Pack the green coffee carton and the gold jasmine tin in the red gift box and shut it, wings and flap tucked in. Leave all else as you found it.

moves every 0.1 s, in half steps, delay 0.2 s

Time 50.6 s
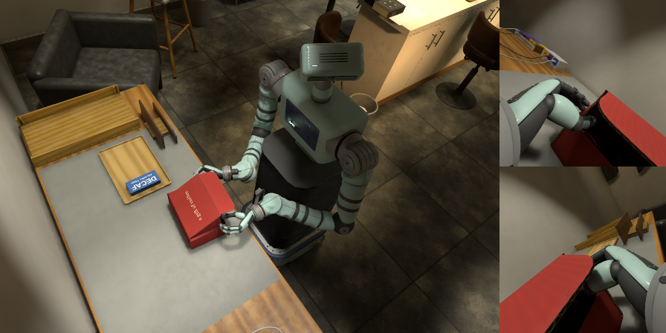C554 R473779429429515431429492570000t513531604i520543605m503543606e540795510 L504779388401512507507503600025t513480604i518442605m505443606e620792401

L505470466505528480500t500516500i501486502m499481500
Ri500488495 L485468469505530477500t500514499i500488501m500482500
L475466474505528477500t500510499m500488500
L472464477505528477500i500495499
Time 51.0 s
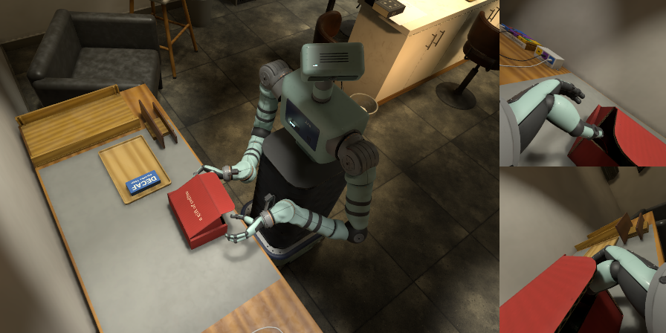C554 R474779428430515431429492570000t511532603i516543604m503543606e540795510 L510774381406523523524499597067t513501605i517420605m504422605e627784385

Rt497514494i496492496 L471464478506528476500
L471466478506528476500
Ri495492496m500499500 L470468480505528477500
Ri497490495m500499500 L467474485505528477500
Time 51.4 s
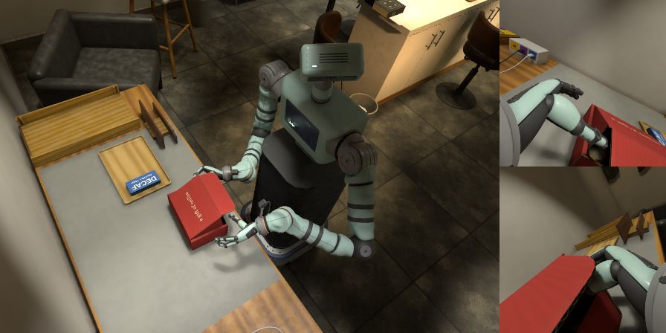C554 R474780428430515430429492570000t513531604i522542605m503542606e540795510 L504768376418538544543489590080t513510603i518412605m504411605e621764363

L462482494506528476500
L452492507506528476500
Ri500488495 L445502517505528477500
L441510524505530477500
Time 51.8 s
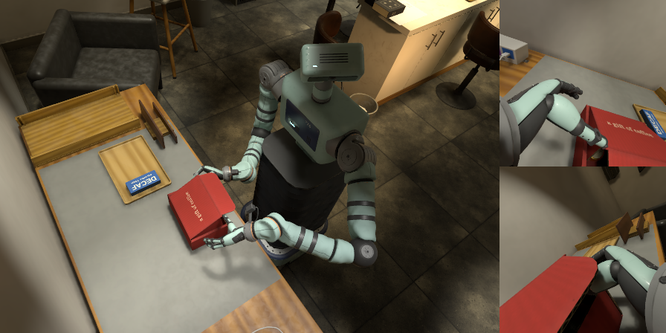C554 R474780428430515430429492570000t511531603i517543604m503543607e540795510 L497764373437548561558477578080t513510603i518411604m504411605e611743351

L437514529505530477500
Ri496492496 L437516532505528477500
L437516534505528477500
L442516536504526479500
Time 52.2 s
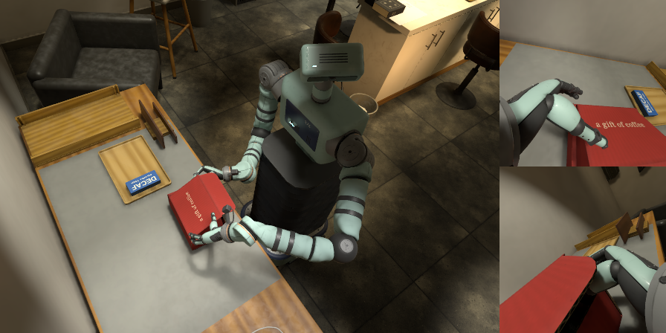C554 R474780428430516430429492570000t512530604i522541605m503543607e541795510 L485766377462554575569463562080t513510603i518411604m504411605e592738352

Rt498516494i497491496m500500499 L446520537502522480500
Ri498490495 L459522538502516486500
L473524540501510493500
L481522537498506496500
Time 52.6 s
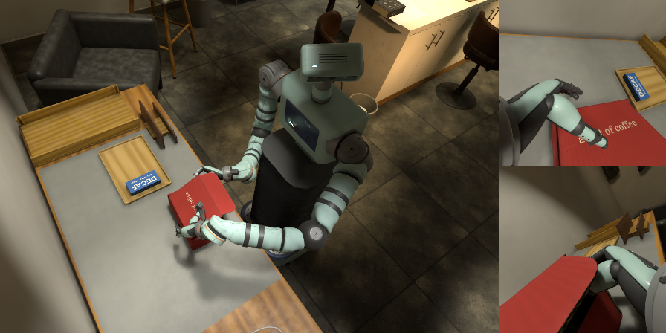C554 R474780428430515430429492570000t511531603i518543605m503543607e541795510 L472771385488556582573449546080t513510603i518411604m504411605e570737361

L487518532498504496500
L495510520
hold
hold
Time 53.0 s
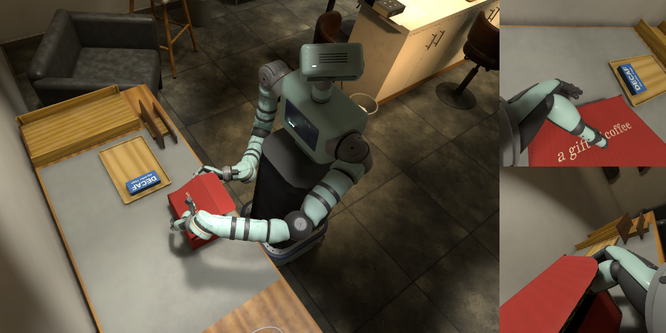C554 R474780428430515430429492570000t511531604i519543605m503544606e541795510 L467776393496556583573445541080t513510603i518411604m504411605e561738368

hold
hold
hold
hold
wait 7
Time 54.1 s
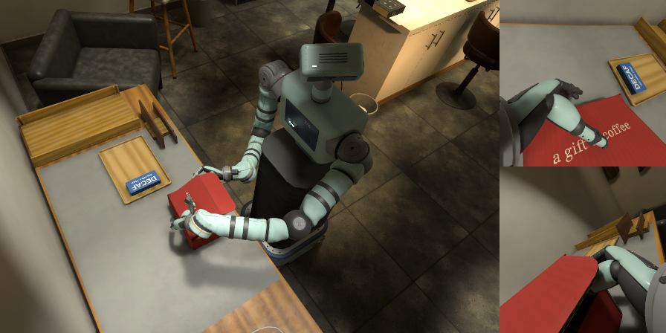C554 R474780428430515430429492570000t511531604i519543605m503544606e541795510 L467777394496556583573445541080t513510603i518411604m504411605e561738369

hold
hold
hold
hold
hold
hold
hold
hold
hold
hold
hold
hold
Rt500515494i498489495m500498500
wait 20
R502496504t499510496i497493497 L514500500500494500500
Rt500502500i499499500m500499500 L527500498500490500500
R503498503t500499500i500501500m500501500 L523498499
Rt500499500i501501500m500502500 L511498502503498497500
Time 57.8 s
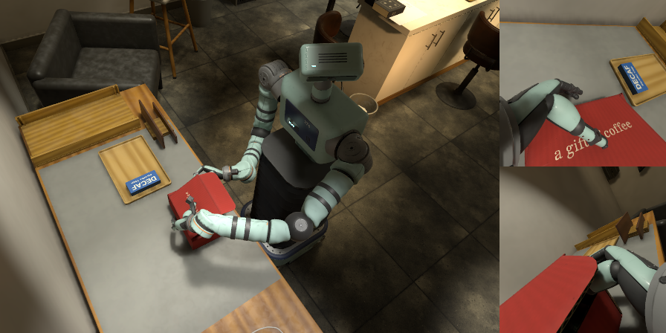C554 R473780428430516430429492570000t512531604i521543605m503543607e541795510 L469777393493556583571445543080t513510603i518411604m504411605e563739367

Rt500498500i501502500m500503500
R503496506t500498500i501502500m500503500
R512494519t500492500i501509500m500510500 L501496501
R519492535501498499500t500487500i499514500m500514499
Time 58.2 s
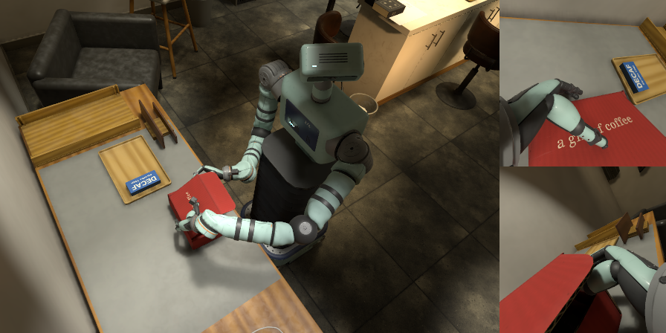C554 R474780429430516430429492570004t512529604i521545605m503545607e541795511 L471777393492555583570443544080t513510603i518411604m504411605e566739365

R511486546505490494500t500481499i498517500m500518499
R497482552510482490500t501476499i498519500m501517499
R492478547514476488500t501477499i498519500m501517499e474500560
R493476534515472487500t501485501i498520500m500517500e463496551
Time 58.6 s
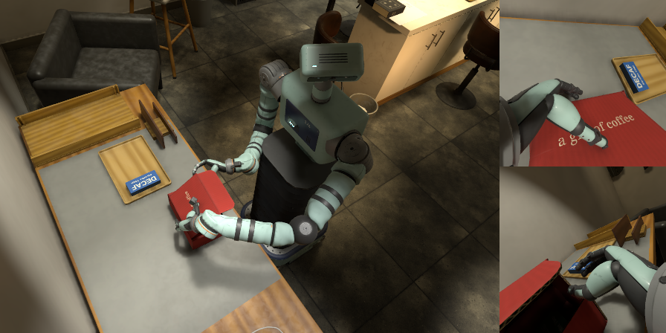C554 R476778436435520427425493566034t512514604i521560605m503561606e543796518 L471777393492555583570443544080t513510603i518411604m504411605e566739365

R495476520517470485500t500488499i498517500m500520499
R499474510517470485500i498512499m500516499
R503474506517472485500t499495499i499506499m500510499
R504476504517472485500i500504499m500504500e460494501
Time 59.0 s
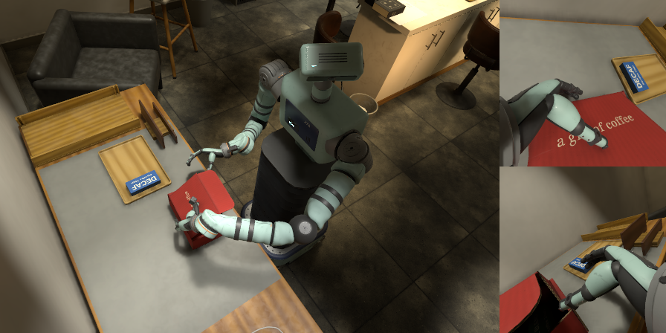C554 R475774442455536418412495547078t513493604i518584606m503583606e537795529 L471777393493555583570443544080t513511603i518411604m504411605e566739365

R504476504517470485500t500499500e456492497 Lt499500500
R502476504517470485500e457490490
R503476503517470485500e457490482
R506476503517470485500e457488476
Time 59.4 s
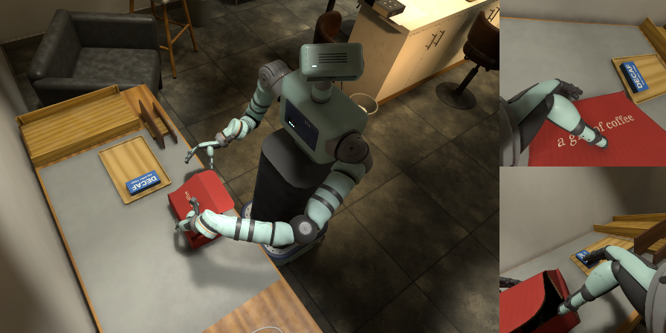C554 R477770443478550416403501526081t513489603i518589604m503590605e529794530 L471777393492555583570443544080t513511603i518411604m504411605e566739365

R507476501517470485500e457488470
R511476500517470485500e456486465
R523476496518470484500e460484457
R535474492518470484500e463482452
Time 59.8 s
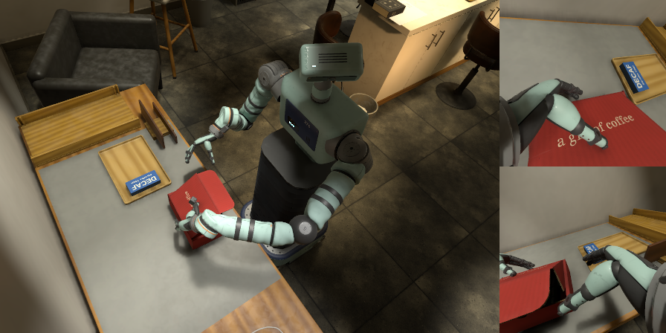C554 R478766443500560420401508507081t513489603i518589604m503590605e520791526 L471777393493555583570443544080t513511603i518411604m504411605e566739365

R548474487518470484500e462480450
R556476484517470485500e452474458
R559474484517470485500e422454487
R560474485517470485500e393430512
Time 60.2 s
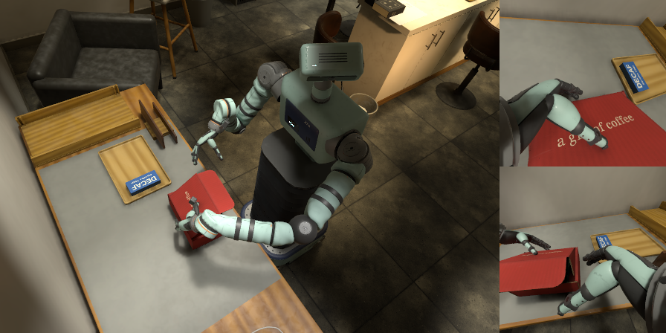C554 R487761441527569433404522484081t513489603i518589604m503590605e512788516 L471777393493555583570443544080t513511603i518411604m504411605e566739365

R562476487518470484500e390414515
R562480484518470484500e407410503
R556484476517474485500e433422487
R549492469512478487500e464450469
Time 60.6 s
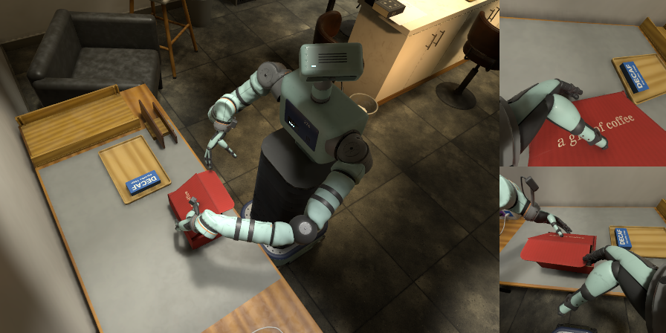C554 R501756438548573451412535467081t513489603i518589604m503590605e491774516 L471777393493555583570443544080t513511603i518411604m504411605e566739365

R541502462508484488500e493482458
R536508459507488493500e508500453
R530510457505490494500e517508453 Lt499499500
R527512457504492496500e521512454
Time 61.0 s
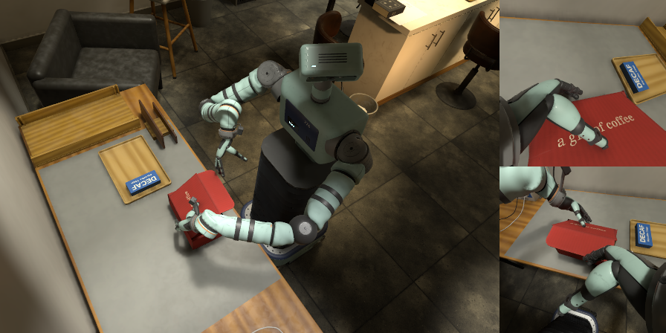C554 R510755432559572465421545458081t513489603i518589604m503590605e482762510 L471777393493555583570443544080t513511603i518411604m504411605e566739365

R524514460504494496500
R517516467501496499500
R506530479493498510500
R495546490484498523500e560568509 L503496503
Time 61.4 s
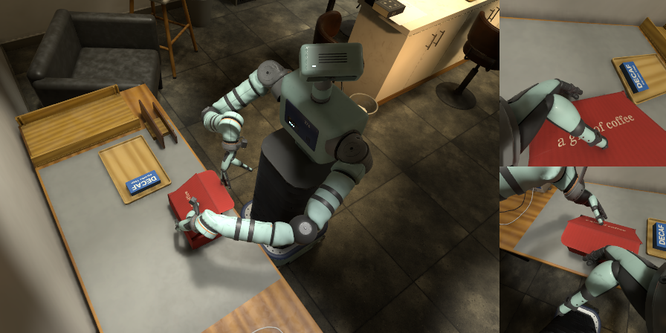C554 R516759421564571473426550455081t513489603i518589604m503590605e485763500 L471777393493555583570443544080t513511603i518411604m504411605e566739365

R491546495481500529500e569574521 L502496504501500499500
R491538497481502529500m501503499e562560525
R490534496481500529500m501504499 L501498501501500499500
R489534495481500529500m500505499
